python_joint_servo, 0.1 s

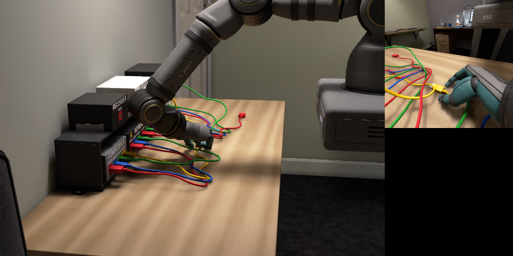R joints 9 80 25 66 122 -92 47, 447 -98 772, 10 -71 -70, -99 -7 -7, 12, tips 12 22 105, 13 57 106, 5 37 62. Torso joints 581. Base. Camera 247 1104 1165, 17 -95 -28, -98 -17 -1
arm.servo_j([0.163, 1.402, 0.435, 1.150, 2.137, -1.612, 0.827])
arm.gripper.move(0.012)
arm.move_thumb(0.012, 0.022, 0.105)
arm.move_index(0.013, 0.057, 0.106)
arm.move_middle(0.005, 0.037, 0.062)
torso.move(0.581)
base.move(0.000, 0.000, 0.000)

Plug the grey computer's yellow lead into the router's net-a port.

arm.servo_j([0.176, 1.395, 0.430, 1.158, 2.132, -1.603, 0.819])
arm.move_middle(0.005, 0.037, 0.063)
